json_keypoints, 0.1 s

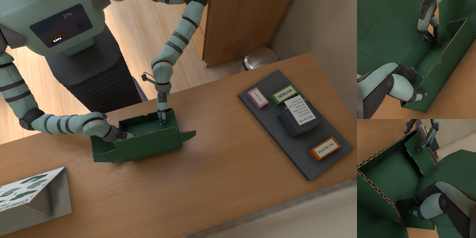R 536 -15 48, 26 -15 -95, 54 84 2, 0, tips 13 34 104, 16 44 105, 5 43 105. L 478 171 66, 9 -6 -99, -87 48 -10, 40, tips 15 -27 105, 18 -83 105, 4 -76 106. Base. Camera 842 67 983, -31 15 -94, 51 86 -3
{"right": {"points": [504.0, 2.4, 162.8, 530.3, -23.6, 48.3, 541.1, -6.8, 48.7], "thumb": [13.0, 34.3, 103.7], "index": [16.3, 44.4, 104.9], "middle": [5.3, 42.6, 105.0]}, "left": {"points": [467.2, 178.5, 185.0, 451.7, 185.9, 62.6, 503.5, 157.0, 68.7], "thumb": [14.6, -27.5, 104.9], "index": [17.7, -83.0, 104.9], "middle": [4.0, -76.3, 105.7]}, "base": [0.0, 0.0, 0.000]}

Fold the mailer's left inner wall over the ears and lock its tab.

{"right": {"points": [505.9, 1.3, 159.7, 531.7, -24.9, 45.1, 542.5, -8.1, 45.4], "thumb": [15.5, 61.7, 88.9], "index": [16.0, 26.3, 95.5], "middle": [4.4, 34.2, 100.6]}, "left": {"points": [471.4, 177.1, 183.3, 453.4, 185.7, 61.4, 504.4, 157.7, 65.9], "thumb": [14.6, -28.8, 104.7], "index": [18.6, -82.2, 104.8], "middle": [3.4, -76.1, 106.0]}, "base": [0.0, 0.1, 0.000]}
